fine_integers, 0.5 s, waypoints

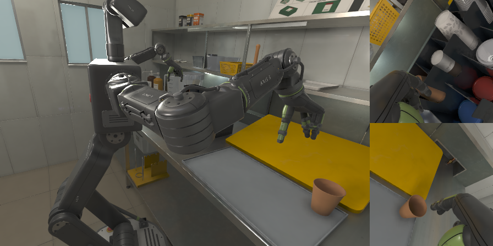R 492 -450 294, 1 -17 -99, 100 5 0, 96, tips 15 -12 123, 24 105 124, 6 107 125, -10 40 66, -21 39 59. L 399 470 307, 2 18 -98, -100 8 -1, 49, tips 15 -3 124, 15 -90 126, 6 -43 74, -10 -41 66, -21 -39 59. Base. Camera 11 -823 512, 32 88 -36, 94 -33 6
49247,-44994,29405,20808,21760,-1739,9600,1539,-1231,12295,2359,10532,12446,610,10652,12496,-970,4000,6582,-2111,3926,5933,39910,46952,30729,-20285,22067,1743,4884,1460,-287,12444,1501,-9015,12585,603,-4327,7440,-970,-4060,6583,-2106,-3906,5949,0,0,0

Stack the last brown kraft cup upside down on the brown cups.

61944,-47132,24569,24442,17860,-2084,9600,1531,-1252,12328,2324,10470,12481,606,10670,12494,-975,3991,6578,-2169,3935,5877,40102,46946,30668,-20287,22075,1763,4894,1469,-314,12446,1506,-9093,12582,605,-4331,7375,-973,-4059,6538,-2080,-3910,5957,-11,19,-1
